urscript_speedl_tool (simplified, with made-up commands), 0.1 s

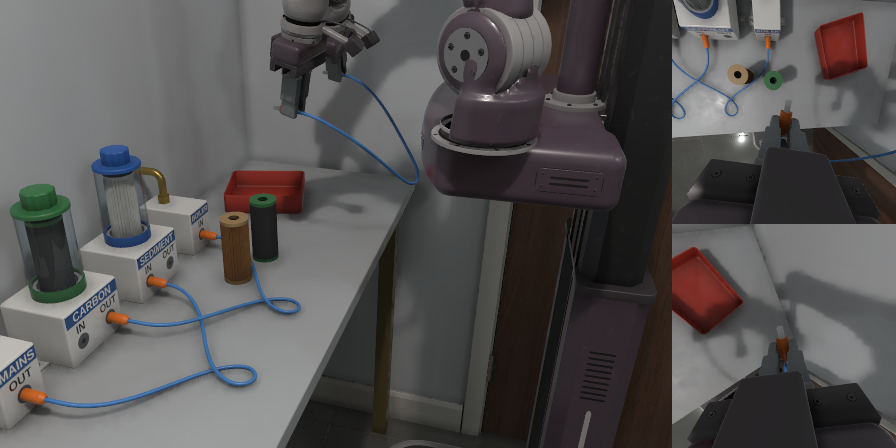R 4 288 1317, 6 83 55, 42 -52 74, 14. L -71 286 1032, -14 97 18, 48 -10 87, 14. Base. Camera 1382, 0 44 90, 100 0 0

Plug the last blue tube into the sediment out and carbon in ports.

right: speedl(in_tool([0.003, -0.007, -0.006, 0.00, 0.00, 0.00]), a=5)
right: rq_move(255)
left: speedl(in_tool([0.001, -0.010, 0.001, 0.00, 0.00, 0.00]), a=5)
left: rq_move(254)
set_base([0.024, 0.256, 0.25])
